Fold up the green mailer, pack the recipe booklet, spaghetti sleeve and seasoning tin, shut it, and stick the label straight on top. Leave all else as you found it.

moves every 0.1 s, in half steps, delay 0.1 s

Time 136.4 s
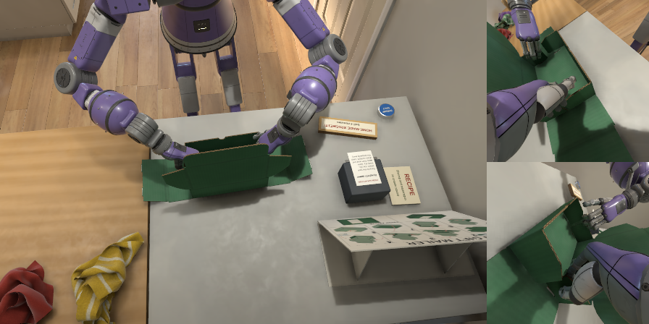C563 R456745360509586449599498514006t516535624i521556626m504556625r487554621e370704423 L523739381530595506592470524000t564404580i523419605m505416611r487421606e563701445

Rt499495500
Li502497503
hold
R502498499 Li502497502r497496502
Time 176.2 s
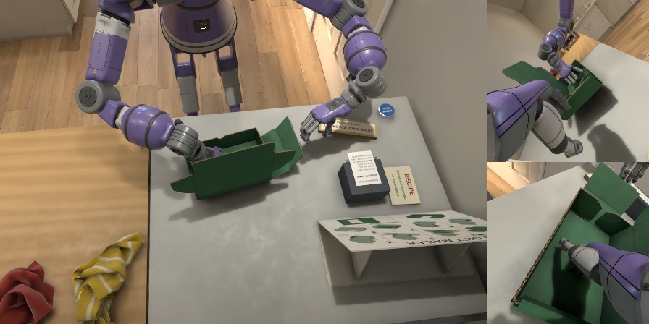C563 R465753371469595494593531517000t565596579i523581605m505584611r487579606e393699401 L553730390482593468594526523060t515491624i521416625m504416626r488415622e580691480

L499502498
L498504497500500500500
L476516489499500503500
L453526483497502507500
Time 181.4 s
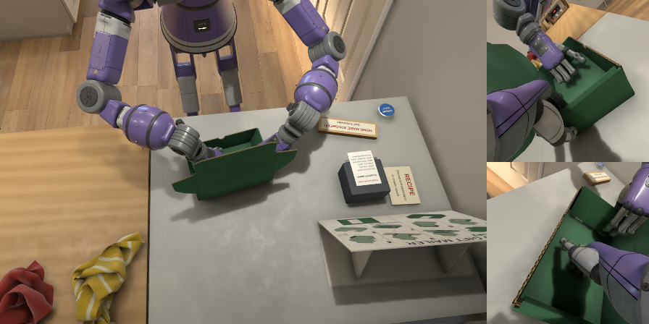C563 R466753371469595493594532516000t565596579i523581605m505585611r487579606e394699401 L515747372505598483595501531018t515467623i521434625m504434625r488436621e564705452

R492486503m501500503 Lt503478492i499511497m500509497
R496468500 Lt503477491i499511497m500509497
R499434498496498500500m500499499 Lt504476491i500512497m500510497
R503410501492498495500m499499497
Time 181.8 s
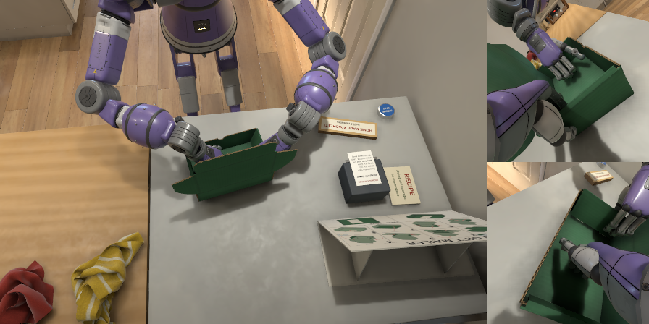C563 R464748372466594494592535516000t565596579i523581605m506586615r487579606e393696400 L515747372505598483595500531016t515466623i520435625m504435625r487436621e564705452

R506402506490500492500m499499497 Lt504475490i500514496m501511496r500503499
R518416512491500494500
R542448528490498495500 Lt504474488i499515494m501511495r501503499
R567478545491498494500
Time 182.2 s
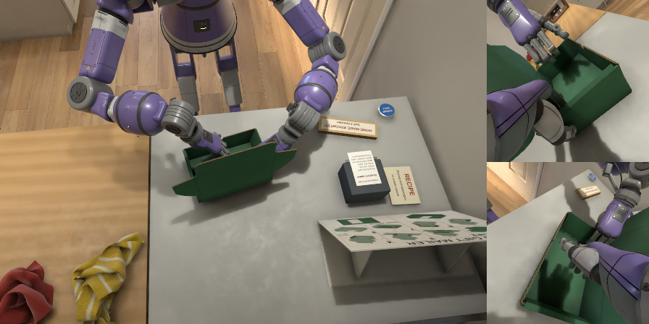C563 R467729373471595486594531514000t565596579i523581605m505584611r487579606e393691397 L515747372505598483595500531015t516465622i521435625m504436625r487437621e563704452

R581492555490500492500 Lt504473488i499516494m500512495r500503499
R586496559490500492500
R584498560490498492500 Lt504473487i500518493m501513494r500504499
R581504555490498492500
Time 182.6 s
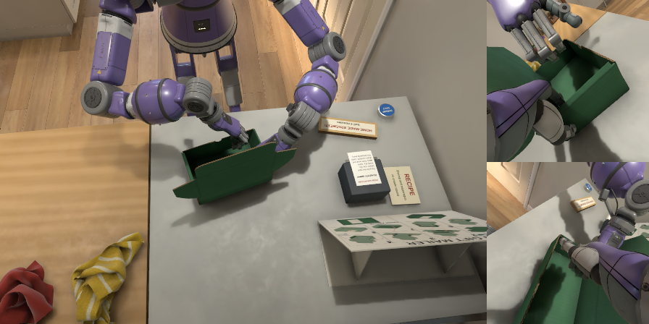C563 R484727384475595479595528513000t565596579i523581605m505584611r487579606e405695396 L515747372505599484595500531013t516463622i520435625m503436625r487437621e563705452

R571516544491498494500 Lt504472486i500519493
R553524530494500494500
R530518517 Lt503471485i499520492m500514493r501504499
hold
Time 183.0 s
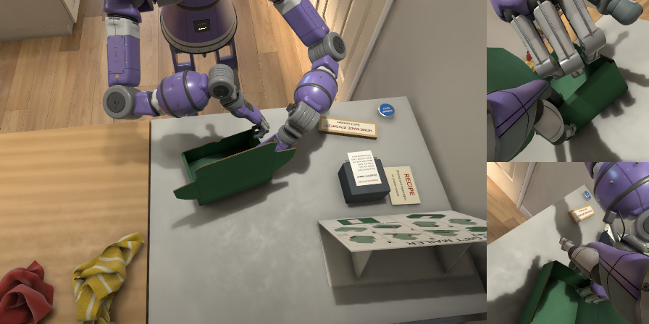C563 R497730392479594474596525512000t565596579i523581605m505584611r487579606e414698397 L515747372505599484595500531011t516462621i521435625m504436625r488438621e563705452

hold
hold
R500502500
hold
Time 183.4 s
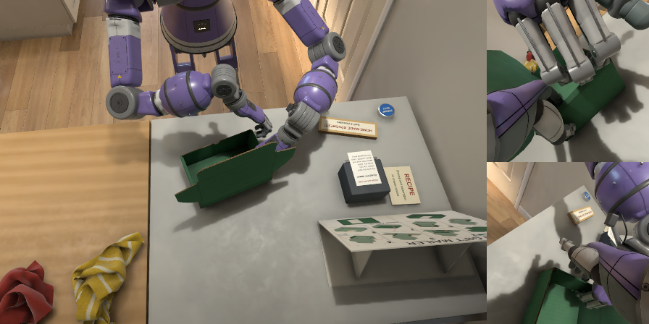C563 R499731392480594473596524512000t565596579i523581605m505584611r487579606e415699397 L515747372505599484595500531010t516461621i520435624m503437625r488439621e563705452

L498502501
hold
hold
R501508497 L504502502500508500500t502473487i501521492m501514494r500504499
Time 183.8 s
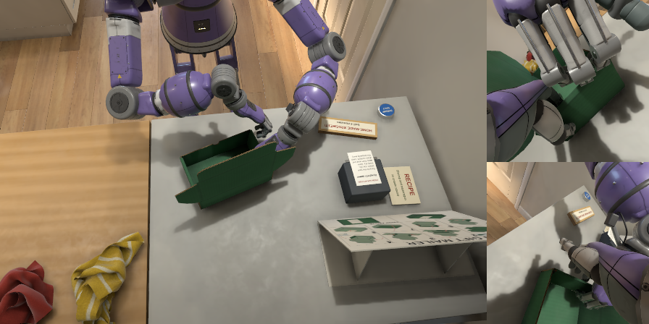C563 R499731392480594473596524512000t565596579i523581605m505584611r487579606e415699397 L515747372505599484595500531010t516461621i519435624m503437625r488439621e563705452

R501512497 L505502504500514500500
R501514497e497498499 L507502503500518500500t501477489i500520492m501513494r500503500
R501514497 L508502505501520502500t499485494i499516494m501510495r500502500
R502514496 L508502505501520502500t499486494
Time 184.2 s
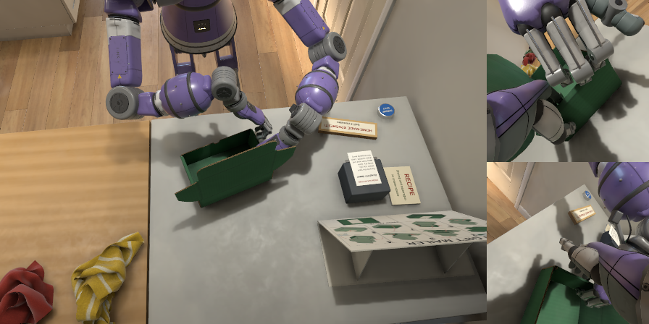C563 R499733392480594473596524512000t565596579i523581605m505584611r487579606e414699397 L516747373503598483598500521009t517460621i521435625m504438625r488440621e564704451

R501516497 L507502503500518500500
R501516497 L504502502500510500500t499485494
R498520497 Lt499481492i500517494m501511495
R495524496 Lt500478490i500519493
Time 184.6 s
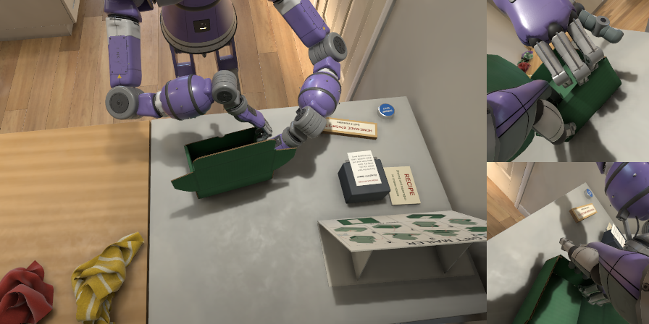C563 R499736391480594473596524512000t565596579i523581605m505583610r487579606e414700398 L517747373501599483599501511009t517461621i521435625m504438624r488441621e563703450

R492530495 L500502500t500474487i499522491m501513494r500502499
R492528495 Lt500475488
Ri500501501m501504504 Lt501474488i499522491m500514494r500504499
Lt502475488
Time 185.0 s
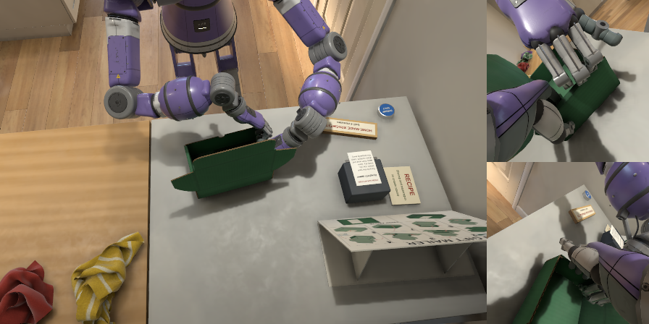C563 R499737391484595473597520512000t565596579i523579604m504581608r487579606e412701399 L517748374501599483599501511003t516458620i519439624m505441624r488442620e564703450

Rm501506505
R492524495m501506506 Lt502477489i501518493r500503499
R492528495i500502502m501507506 Lt500484493i501514494m501510495r500502500
R492534495m501508506 Lt500488496i500511496m501508496r500501500
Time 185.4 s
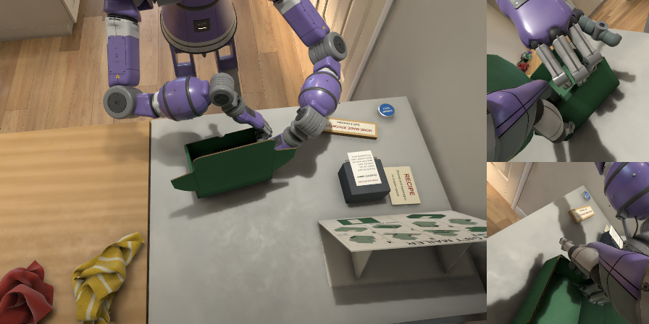C563 R499737391484595473597520512000t565596579i523579604m504581609r487579606e412701399 L517747374501599483599501511003t516458621i521439624m503442624r488443621e564703450

R490538495 L498500497t499491497i499510496m501507496
R487542494m501510507 Lt499493498i500509497m501506497
Ri499503502m502510507 Lt499494498i500507497
Rm502511507 Lt499495499i500506498m500505498
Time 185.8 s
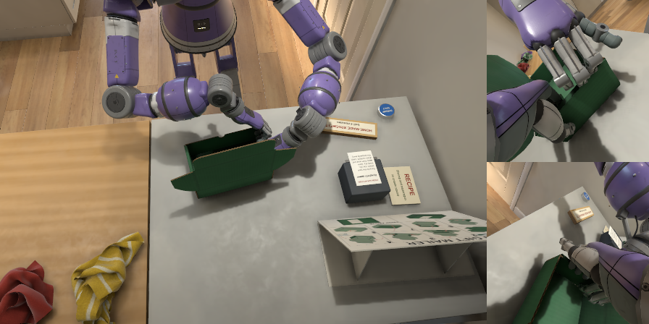C563 R499738391486595473598518513000t565596579i523579604m504581609r487579606e411701400 L517747374501599483599501511005t515461622i521440624m504442624r487444621e563703450

Rm502511507 Lt499497499i500504499m500503498
Ri500503501m502511507 Lt499497500i500502500m500502499
Rm502512507 Lt500498499i500501499r500499500
Lt500496499i500503499m500503499
R494530499
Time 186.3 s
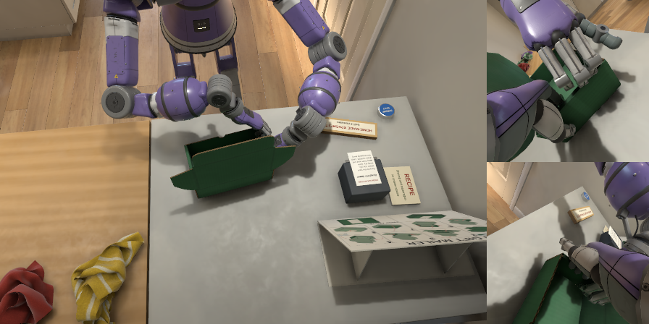C563 R499738391487595472598517513000t565596579i523581605m505582610r487579606e410702400 L517747374501599483599501511006t515463623i521440624m504443624r488443621e563703450

R495518503i501501501
R498506508 Lt500498500i500501500m500501500
R502498511501504513500i500499499m502510505 Lt500499500i500499500m500499500
R502476518i500498499m502508503 Lt499500500i500498500m500498500r500499500
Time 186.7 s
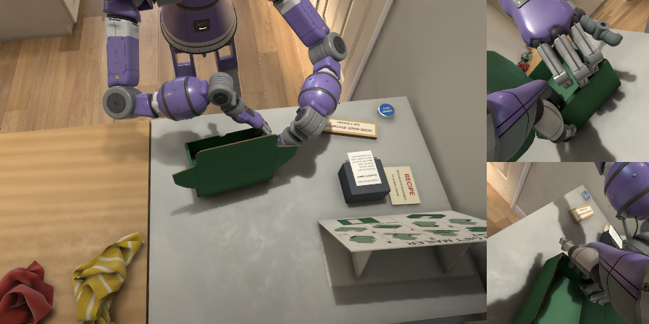C563 R499736392483595473597521510000t565596579i523582606m505588615r487579606e412701399 L517747373501599483599501511007t516464624i521440624m504443624r488443621e564703450

R500446522 Lt499501499i500497500m500497500r500498500
R478434502502504503500m500499498 Lt499502499i500497500m500497500r500497500
R443452467507512496500m499494497 Lt500503500i500497500m500497500r500497500
R415470443509520492500m499492496 Lt500511501i500491501m500490501r500489501
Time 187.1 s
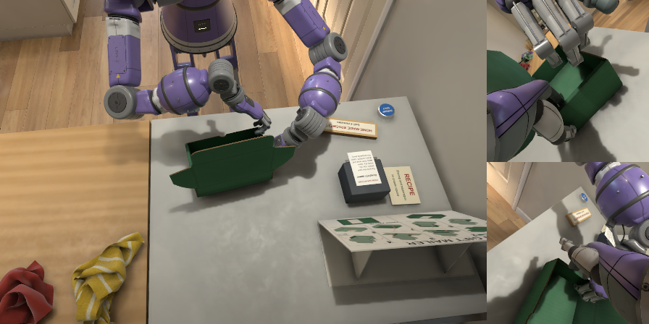C563 R496726393481595475597522509000t565596579i523581605m506592615r487579606e414698397 L517747373501599483599501511012t515465623i521437624m504440624r488441621e563703450

R406476435511522491500m499494496 Lt500514501i500488501m500487501r500486501
R409476437511522491500 L499484506499494498500t500508501i500494501m500494501r500492500
R411480439510520489500 L494452513497484499500t500508501i500493501m500493501r500492500
R404484443510522489500 L493426519496476498500t500511500i500490500m500490500r500489500
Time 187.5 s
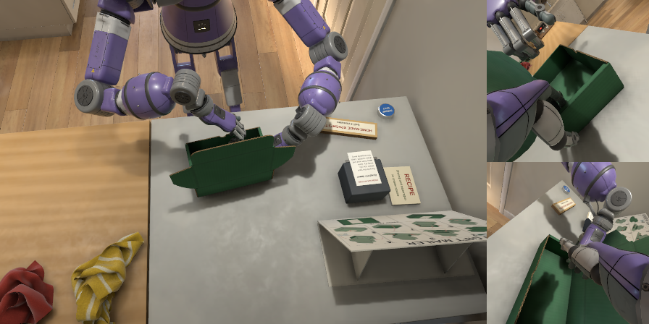C563 R474721379486598486599513493000t565596579i523581605m505584611r487579606e389694400 L517743374502598482599501516036t515478624i521426626m504428625r487428621e565702452

R399490453510522489500 L490418521496472498500t500513500i500488500m500487500r500488500
R394496461510522489500 L495430522498472501500t500509500i500493500r500492500
R396498467510520489500 L509454525506470506500i500498500
R396500467511520491500 L519470530512468507500
